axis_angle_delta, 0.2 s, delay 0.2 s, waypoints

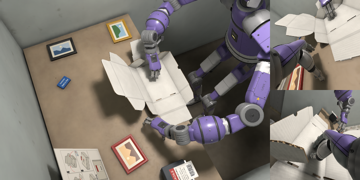R 437 -89 818, 11 0 -99, 6 100 1, 24, tips 15 28 124, 21 66 125, 4 67 125, -13 67 122. L 579 228 836, 19 -5 -98, -31 94 -11, 96, tips 15 12 123, 21 -105 124, 5 -106 125, -13 -107 122. Base. Camera 835 549 2092, -18 -41 -90, -91 41 0

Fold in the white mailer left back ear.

right position: 0.0 0.0 -0.9; rotation: 0.67 0.70 0.25 0.7; gripper: 2.4; thumb: 0.0 0.1 0.0; index: 0.0 0.4 0.1; middle: 0.0 0.0 -0.1; ring: 0.0 0.0 0.0
left position: 0.2 0.0 -0.2; thumb: 0.0 -0.1 0.1; index: 0.0 -0.1 0.0; middle: 0.0 0.0 0.0
base: 0.0 0.0 0.0
